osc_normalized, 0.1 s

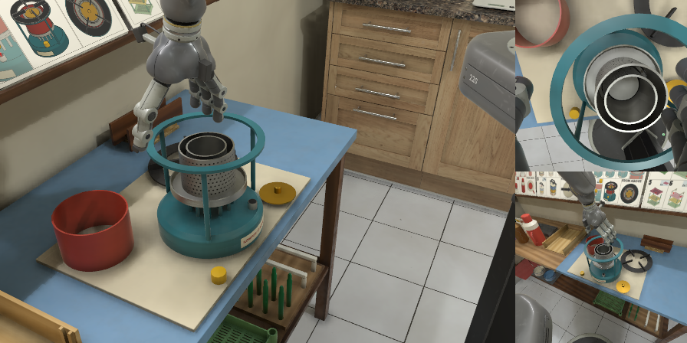R 560 -304 267, 12 -17 -98, -79 -62 1, 145, tips 0 -84 177, 30 83 178, 0 85 178, -30 83 178. Base. Camera 607 543 716, -19 -81 -56, -97 23 0

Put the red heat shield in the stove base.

[0.145, 0.019, 0.004, 0.009, 0.017, 0.070, -1.00, 0.000, 0.000, 0.000, 0.000, 0.029, -0.001, 0.000, 0.007, -0.002, 0.000, 0.029, -0.001, 0.000, 0.000, 0.000]
